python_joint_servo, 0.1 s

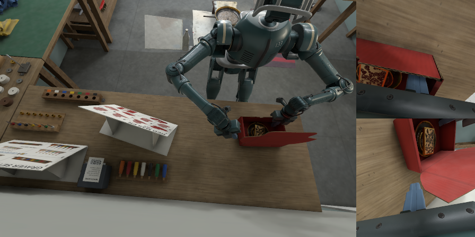R joints 85 49 -80 89 -69 64 -140, 546 -141 140, 17 63 -76, 0 77 63, 0. L joints 73 41 -77 113 71 -93 69, 438 140 33, 14 -1 -99, 0 100 -1, 0. Torso joints 302. Base. Camera 768 -438 906, -38 1 -93, -2 100 2
right.servo_j([1.491, 0.848, -1.389, 1.559, -1.208, 1.113, -2.451])
right.gripper.move(0.000)
left.servo_j([1.276, 0.710, -1.345, 1.971, 1.244, -1.626, 1.212])
left.gripper.move(0.000)
torso.move(0.302)
base.move(0.000, 0.000, 0.000)

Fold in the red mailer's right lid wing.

right.servo_j([1.466, 0.753, -1.372, 1.341, -1.104, 1.109, -2.606])
left.servo_j([1.257, 0.717, -1.383, 1.964, 1.211, -1.578, 1.211])
